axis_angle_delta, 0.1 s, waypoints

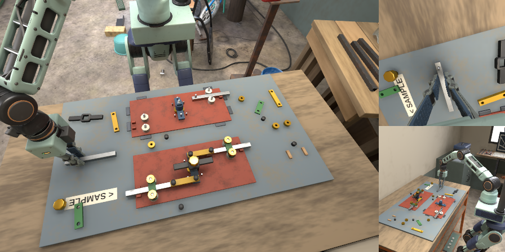R 574 -321 37, 0 0 -100, -100 -2 0, 15. Base. Camera 863 -27 615, -51 12 -85, 20 98 2

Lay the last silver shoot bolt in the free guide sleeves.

position: -0.3 0.7 1.6; rotation: 0.00 0.00 1.00 4.5; gripper: 0.6
base: 0.0 -0.1 0.0
